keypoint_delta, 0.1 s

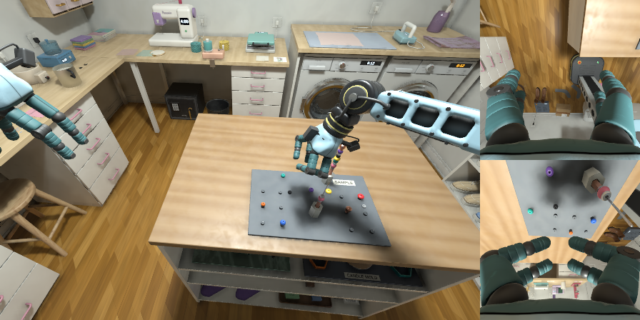R 162 420 378, -37 93 -1, 2 -1 -100, 21, tips 19 -19 110, 19 18 109, -19 18 109, -19 -18 109. L -350 240 273, 0 100 0, 100 0 -9, 112, tips 19 66 131, 19 -66 131, -19 -66 131, -19 66 131. Base. Camera 563, 0 72 69, 100 0 0

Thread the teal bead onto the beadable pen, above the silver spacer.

R476545543504499512498500503t500500500i500500500m500500500r500500500 L500500499500499501500500501 B500500500
